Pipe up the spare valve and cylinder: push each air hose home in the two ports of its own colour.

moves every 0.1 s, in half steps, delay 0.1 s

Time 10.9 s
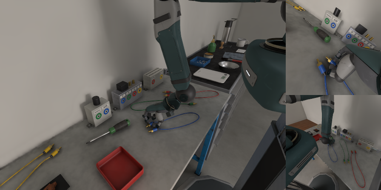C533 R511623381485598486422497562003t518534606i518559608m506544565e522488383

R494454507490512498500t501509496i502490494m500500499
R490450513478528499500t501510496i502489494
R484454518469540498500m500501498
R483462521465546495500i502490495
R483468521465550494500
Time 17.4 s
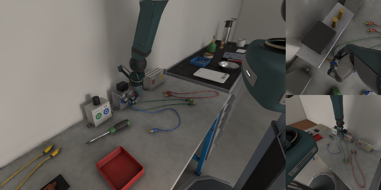C533 R482613406445576465551563559001t518535605i519557608m507546562e529474388

R549490457499496498500t503516492i503483488
R555486450499496498500t503512495i503486491m500500499
R550486454498496496500t503509497i502489493
R535490470498496496500t503511495i503487492
R515496485t502514493i503485490
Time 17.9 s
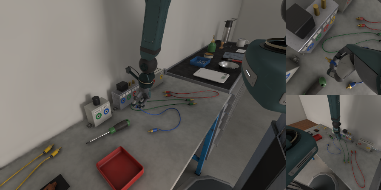C533 R495611396448577462550563560002t520534606i519557608m507545562e530467385

hold
Rt501510496i502489494
Rt501509496i502490494
R491502508502498504500m500500501
R477506523507492510500
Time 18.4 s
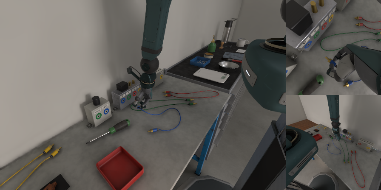C533 R494611395448577462549563561002t520534606i518557608m507545562e530467385

R467508534511490515500
R460510539511490515500
R463510536509492511500
R469506529
R478502520
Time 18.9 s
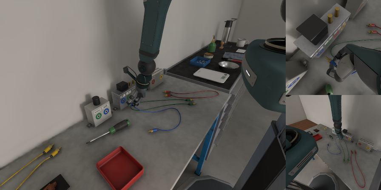C533 R484613404443574464538562569002t520534606i518557608m507546562e529473388

R482500514
R486500513
R486500513
R491500508
hold
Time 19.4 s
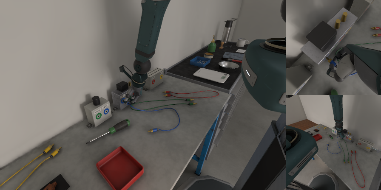C533 R481613407443574464538562569002t519534606i518557608m507546562e529474389

Rt501512494i503488492
Rt501514493i503486491
Rt502516492i504484490
R493498505t503523485i505478483
R490498507t504527481i507475479
